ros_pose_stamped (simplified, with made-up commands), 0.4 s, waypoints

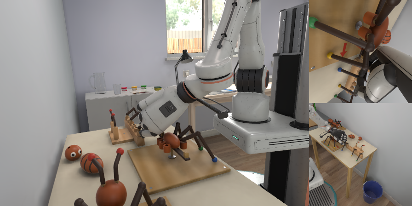R 523 130 784, 21 -91 -37, 80 38 -47, 0, tips 25 55 154, 26 78 156, 9 64 89, -14 61 80, -32 59 72. Base. Camera 582 763 992, -12 -97 -21, -99 13 -5
pose: {position: {x: 0.5234, y: 0.1304, z: 0.7837}, orientation: {x: 0.329, y: 0.758, z: -0.452, w: 0.335}}
gripper: {position: 0.0000}
thumb: {thumb_x: 0.0247, thumb_y: 0.0550, thumb_z: 0.1542}
index: {index_x: 0.0263, index_y: 0.0775, index_z: 0.1562}
middle: {middle_x: 0.0094, middle_y: 0.0637, middle_z: 0.0890}
ring: {ring_x: -0.0140, ring_y: 0.0613, ring_z: 0.0796}
little: {little_x: -0.0316, little_y: 0.0589, little_z: 0.0722}
base: {forward: 0.0000, left: 0.0000, turn_left: 0.000}

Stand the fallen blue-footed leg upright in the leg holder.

pose: {position: {x: 0.5234, y: 0.1302, z: 0.7823}, orientation: {x: 0.324, y: 0.758, z: -0.454, w: 0.338}}
thumb: {thumb_x: 0.0252, thumb_y: 0.0570, thumb_z: 0.1532}
index: {index_x: 0.0268, index_y: 0.0745, index_z: 0.1548}
middle: {middle_x: 0.0094, middle_y: 0.0637, middle_z: 0.0889}
ring: {ring_x: -0.0144, ring_y: 0.0609, ring_z: 0.0801}
little: {little_x: -0.0309, little_y: 0.0589, little_z: 0.0727}
